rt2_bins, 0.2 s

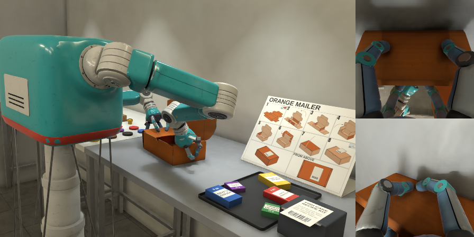R 474 -177 28, 50 -7 -87, -52 77 -36, 12, tips 0 -12 120, 12 0 120, 0 13 120, -11 0 120. L 505 55 69, -17 -73 -66, 79 30 -54, 76, tips 0 60 124, 57 0 124, 0 -29 121, -29 0 121. Base. Camera -454 -991 448, 70 68 -21, 71 -71 4

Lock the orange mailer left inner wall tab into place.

0 128 128 128 128 128 128 254 128 128 128 128 128 128 128 128 128 128 128 128 128 127 125 145 123 127 131 128 126 128 125 128 128 128 130 128 134 128 127 128 128 128
